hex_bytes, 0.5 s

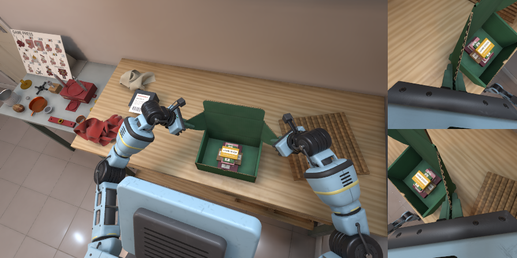R 186 846 376, -33 84 43, 79 -1 62, 2. L -144 860 477, 53 83 15, 27 0 -96, 2. Base. Camera 1034, -13 87 47, 99 15 0

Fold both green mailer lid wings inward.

8346BB82454A7FDC08FF382B958821AB180B3EAFFF800800800
